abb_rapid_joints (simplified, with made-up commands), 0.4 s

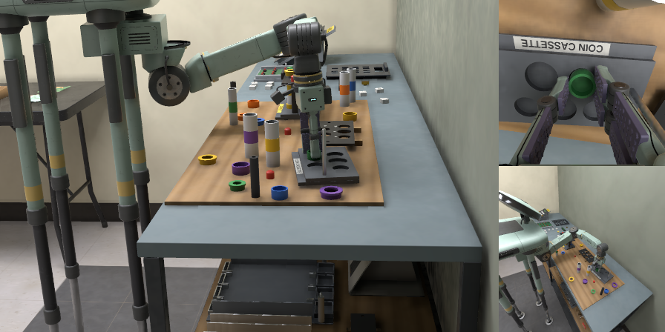R joints -6 107 82 101 75 94 81, 571 -360 55, 6 0 -100, -3 100 0, 29. Torso joints 573. Base. Camera 385 -1836 502, 2 95 -31, 100 -4 -5
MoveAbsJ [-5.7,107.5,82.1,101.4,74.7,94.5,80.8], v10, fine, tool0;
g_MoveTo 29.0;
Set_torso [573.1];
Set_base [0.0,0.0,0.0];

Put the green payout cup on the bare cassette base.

MoveAbsJ [-5.5,105.9,82.4,99.2,73.2,94.7,82.6], v30, fine, tool0;
g_MoveTo 0.0;
Set_base [-0.1,0.0,0.0];
